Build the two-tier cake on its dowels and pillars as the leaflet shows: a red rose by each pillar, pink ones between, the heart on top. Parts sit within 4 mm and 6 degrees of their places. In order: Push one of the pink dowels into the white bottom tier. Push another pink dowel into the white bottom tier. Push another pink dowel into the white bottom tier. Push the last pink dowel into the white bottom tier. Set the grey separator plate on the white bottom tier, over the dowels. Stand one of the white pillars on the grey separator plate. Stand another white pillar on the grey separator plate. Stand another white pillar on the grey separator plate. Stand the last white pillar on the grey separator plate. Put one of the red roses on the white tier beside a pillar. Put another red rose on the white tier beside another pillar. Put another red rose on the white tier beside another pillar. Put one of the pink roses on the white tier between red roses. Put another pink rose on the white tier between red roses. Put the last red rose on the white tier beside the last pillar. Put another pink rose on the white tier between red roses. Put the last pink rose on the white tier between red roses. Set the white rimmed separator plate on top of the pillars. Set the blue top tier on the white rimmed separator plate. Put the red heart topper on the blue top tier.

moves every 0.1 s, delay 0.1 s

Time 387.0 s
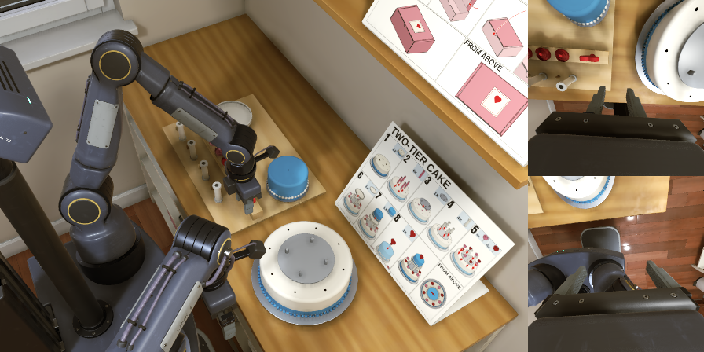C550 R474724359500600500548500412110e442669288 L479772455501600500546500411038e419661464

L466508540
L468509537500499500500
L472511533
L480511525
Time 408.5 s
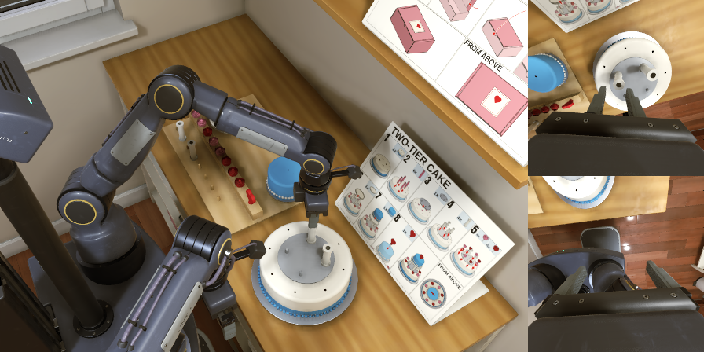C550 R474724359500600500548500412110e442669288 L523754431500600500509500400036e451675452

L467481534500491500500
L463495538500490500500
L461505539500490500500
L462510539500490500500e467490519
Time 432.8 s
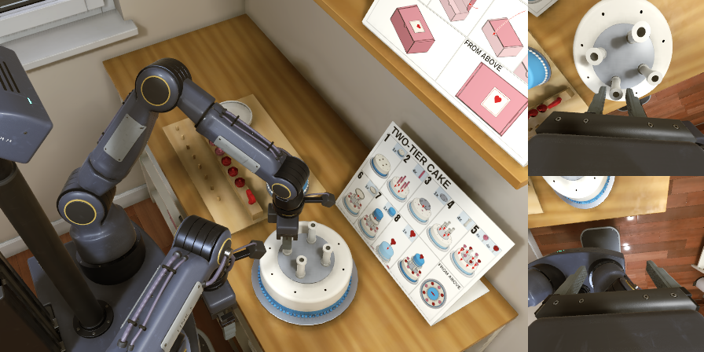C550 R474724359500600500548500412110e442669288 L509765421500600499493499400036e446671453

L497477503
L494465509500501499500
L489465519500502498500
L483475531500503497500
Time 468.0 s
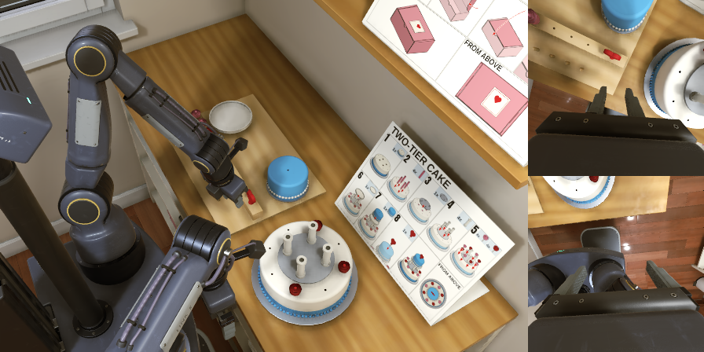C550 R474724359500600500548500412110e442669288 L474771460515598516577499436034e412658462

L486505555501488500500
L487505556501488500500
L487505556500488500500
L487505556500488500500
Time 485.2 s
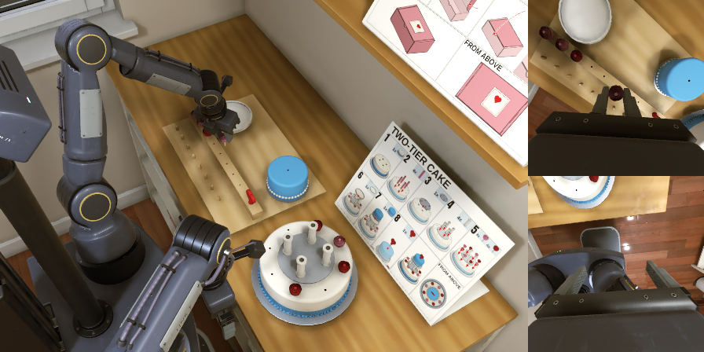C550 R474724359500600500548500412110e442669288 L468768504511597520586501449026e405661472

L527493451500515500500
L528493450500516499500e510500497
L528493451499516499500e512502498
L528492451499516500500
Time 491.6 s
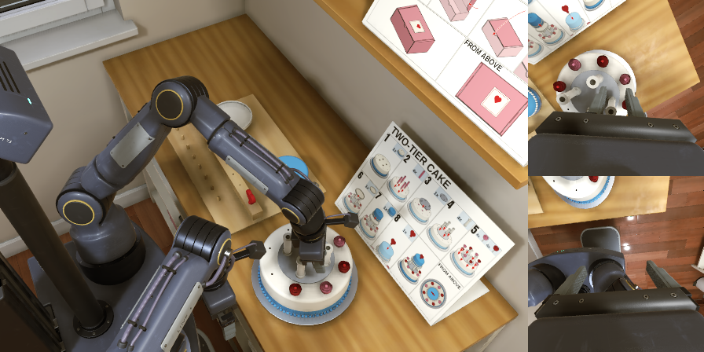C550 R474724359500600500548500412110e442669288 L526757407523597499492501400034e451673449

L471489549500485500500e467482526
L470495550500485501500
L470498551500485501500
L471500550500485500500
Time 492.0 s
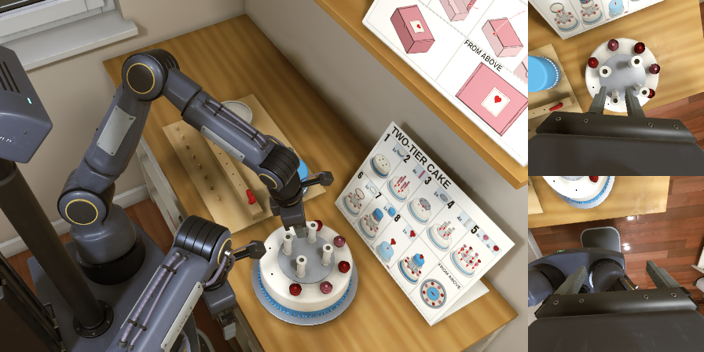C550 R474724359500600500548500412110e442669288 L514754428523597504513500401034e436666459

L470501550500485500500
L470503549500485500500
L470506551500485501500
L471507549500485501500
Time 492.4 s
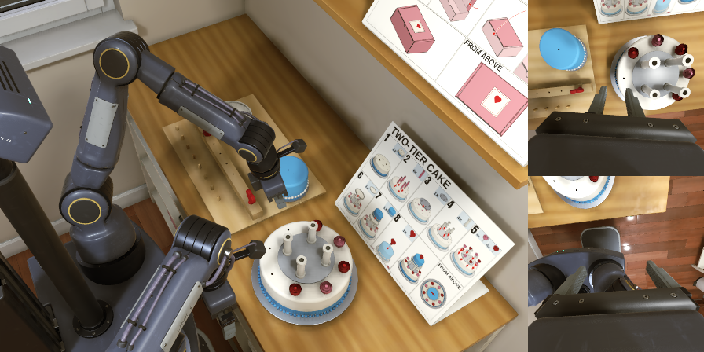C550 R474724359500600500548500412110e442669288 L502755448522597508535500406034e423662464

L471508549500485500500
L471509548500485500500
L471511548500485500500
L471512549500485500500
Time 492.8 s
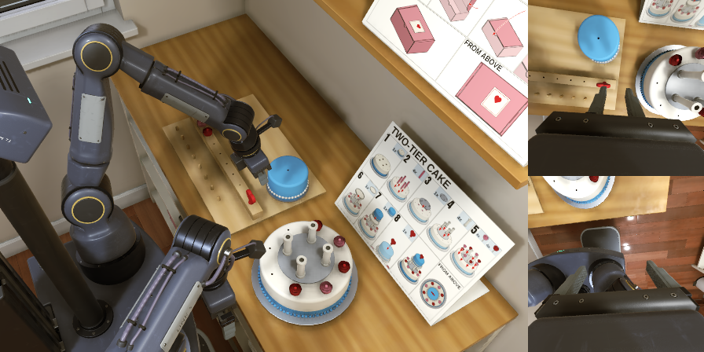C550 R474724359500600500548500412110e442669288 L491759466519597512552500415034e415660467

L471511548500485500500
L471511547500486500500
L470512549500485500500
L471512549501485500500
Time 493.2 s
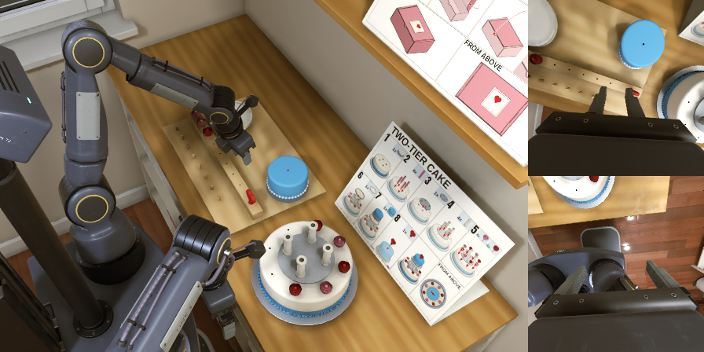C550 R474724359500600500548500412110e442669288 L478765489516597515571499429034e406660469

L471512549501485500500
L471512548500486500500e494505512
L471512549500485500500e495507513
L470512548500485501500
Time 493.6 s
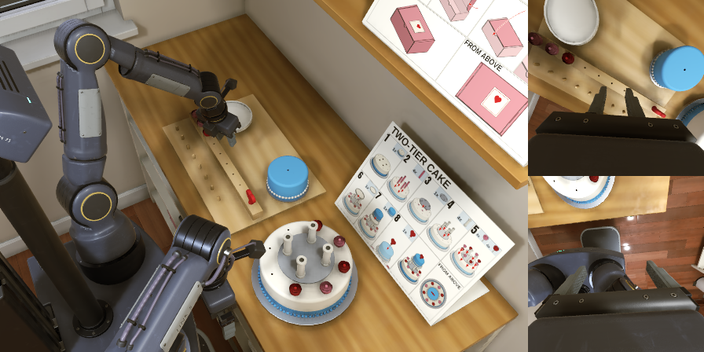C550 R474724359500600500548500412110e442669288 L466770509513597518584499446034e404662474

L471513548501485500500
L472515546501486500500
L474519541500487500500
L479522535500489500500
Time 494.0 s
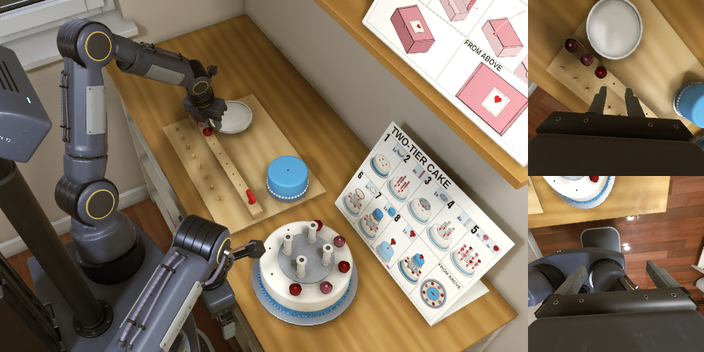C550 R474724359500600500548500412110e442669288 L454777528508598520593500464034e404666480

L486521523500493500500
L492517511501497500500
L497509503501499500500
L499503500
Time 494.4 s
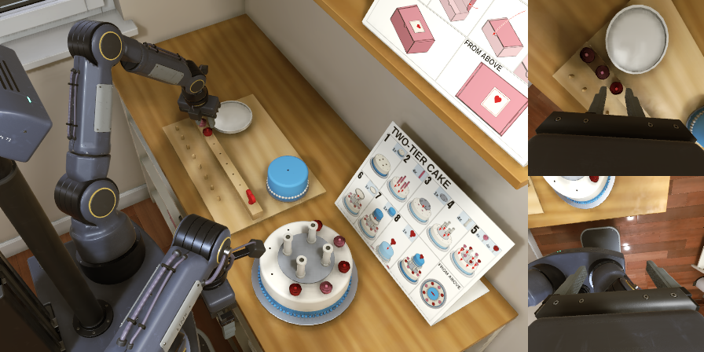C550 R474724359500600500548500412110e442669288 L450784535507598521596500471034e407670484

hold
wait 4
L500499498
hold
hold
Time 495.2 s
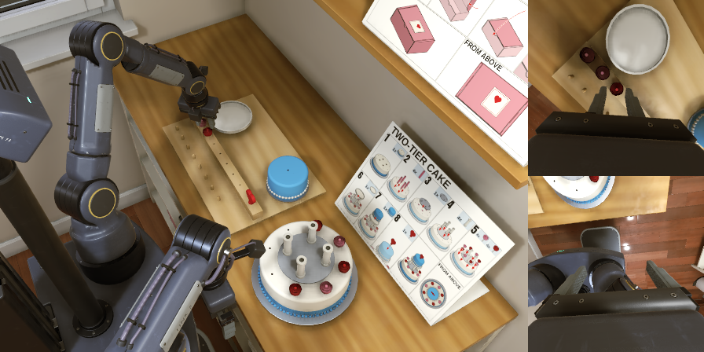C550 R474724359500600500548500412110e442669288 L450784534507597521596500471034e407670484

hold
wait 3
L501504499
L501510500
L501514500
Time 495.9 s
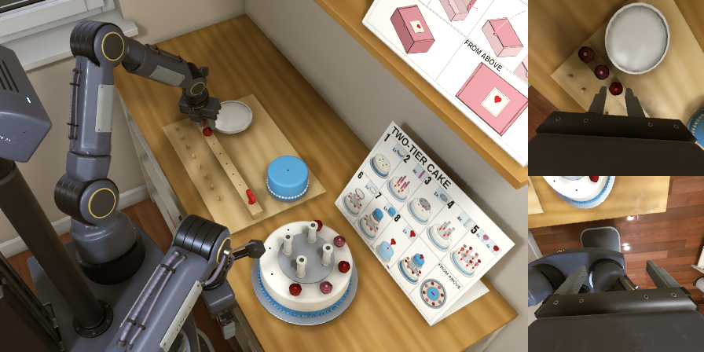C550 R474724359500600500548500412110e442669288 L451786534507598521596500471034e408671485

L500514500
L500513499
L500509499
L499505499
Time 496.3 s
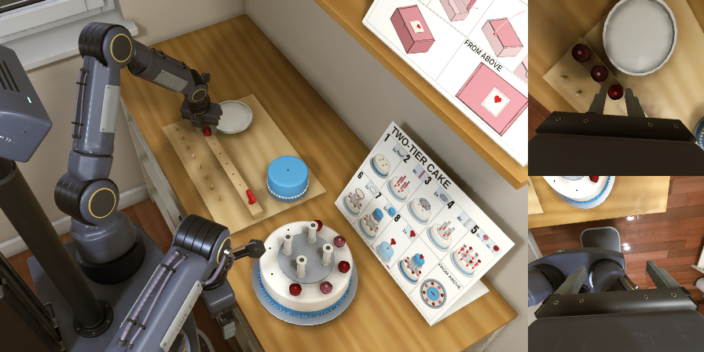C550 R474724359500600500548500412110e442669288 L451792534507597521596500471034e411674488

hold
hold
L500499500500499500497
hold
L500499499500500500500
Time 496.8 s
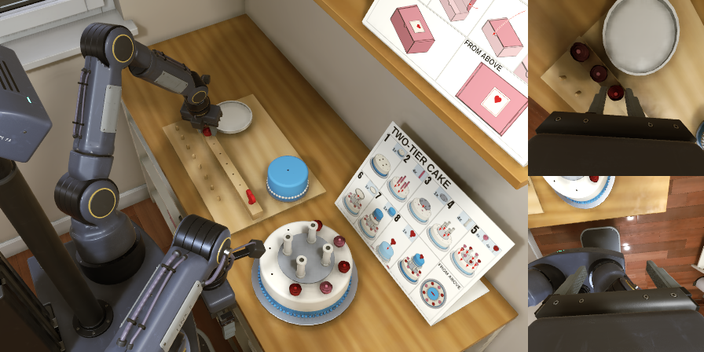C550 R474724359500600500548500412110e442669288 L451792535506598521596500471034e411674488

L499499499
hold
L499499499500500500497
hold
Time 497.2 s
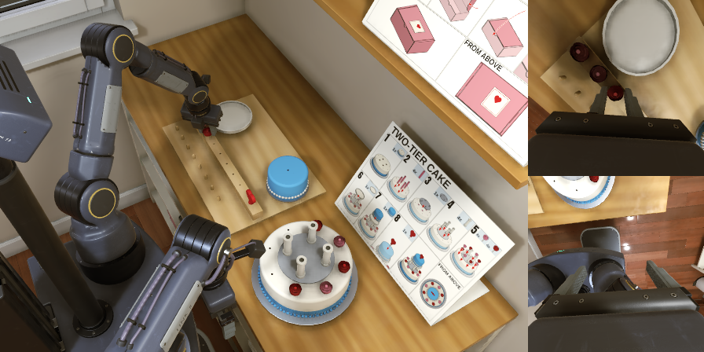C550 R474724359500600500548500412110e442669288 L451792534506598521596500471028e411674488

L499500499500500500497
hold
hold
L499498500
L499493500
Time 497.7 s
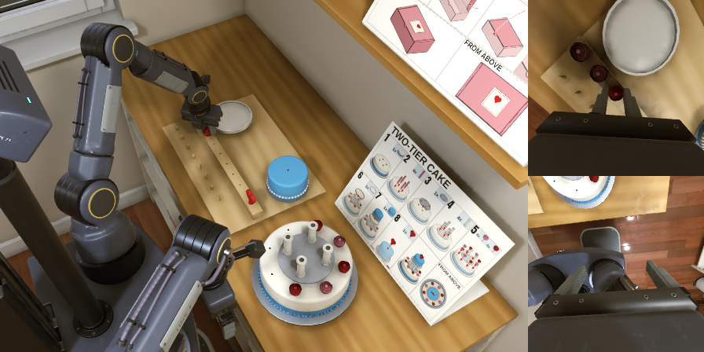C550 R474724359500600500548500412110e442669288 L451792534506598521596500471026e411674488

L500485500
L500476498
L501469495500501500500
L505463486500504500500
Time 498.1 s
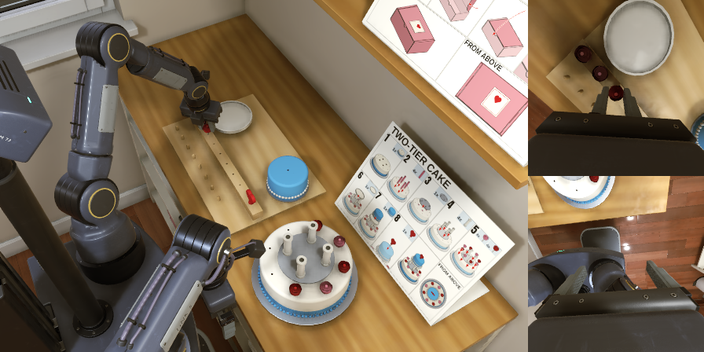C550 R474724359500600500548500412110e442669288 L451785534506598521596500471026e407670484

L510461476500508500500
L515468464500511500500
L519478455500514500500
L521487449500516500500
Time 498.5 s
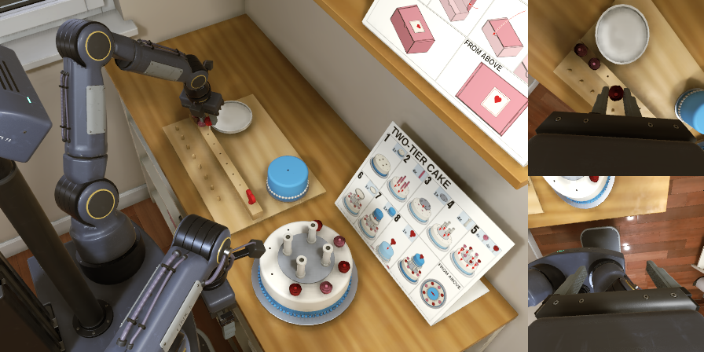C550 R474724359500600500548500412110e442669288 L455772526509597521592500462026e403664477

L521492448500516500500
L521495449500516500500e498495493
L522496448500516500500
L521497449499516500500
